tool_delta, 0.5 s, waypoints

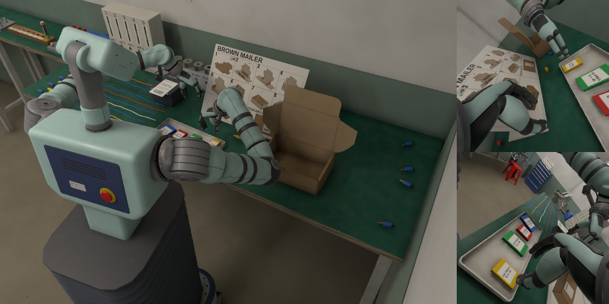R -118 943 1102, 0 100 1, -80 -1 60, 44, tips 13 11 105, 18 68 105, 4 68 105. L -198 910 1271, 0 100 0, -98 0 20, 34, tips 13 -16 105, 17 -63 105, 3 -62 105. Base. Camera 1037, -4 70 72, 100 5 0

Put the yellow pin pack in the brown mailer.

R501497576501501499501t500500500i500500500 L500500500500500500501t500500499i500500500m500500500 B500500500
